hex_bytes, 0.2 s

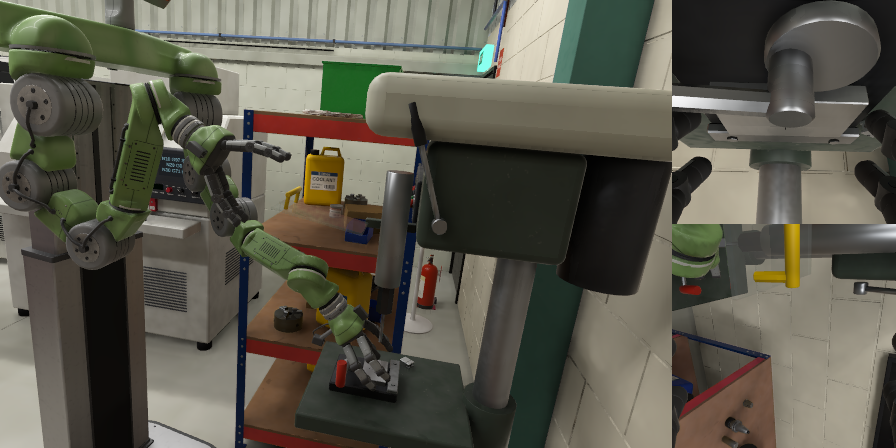R -131 136 759, 83 53 -17, 52 -85 -11, 126, tips 18 -74 147, 18 74 146, -18 74 147, -18 -74 146. L 138 511 802, 68 72 -13, 18 0 98, 100, tips 18 58 147, 18 -59 147, -18 -56 147, -18 56 147. Camera 560, 2 25 97, 100 -8 0

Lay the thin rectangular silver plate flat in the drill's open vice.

8008008008008008000088008008008008008008008008008008008007F381078B80080080039D80080080080080E800800800800800800800
